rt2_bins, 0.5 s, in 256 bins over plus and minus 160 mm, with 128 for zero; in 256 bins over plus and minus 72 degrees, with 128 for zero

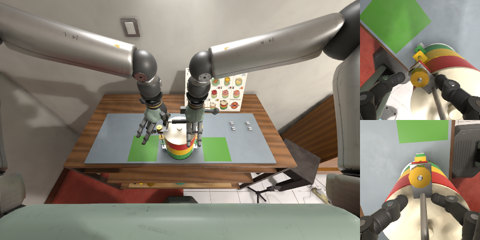R 459 -58 222, 1 1 -100, -100 -1 -1, 32, tips 0 -27 143, 23 97 134, 0 23 145, -23 100 131. L 453 95 229, 0 0 -100, 70 -71 0, 42, tips 0 30 145, 23 -98 133, 0 -29 147, -23 -101 131. Base. Head 0 52. Camera 128 0 699, 61 0 -79, 0 -100 0

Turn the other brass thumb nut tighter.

0 128 125 147 128 128 128 170 128 126 128 128 128 128 128 131 128 128 129 126 128 128 128 128 127 175 170 128 128 128 128 127 128 128 128 128 128 127 127 128 128 128 128 128
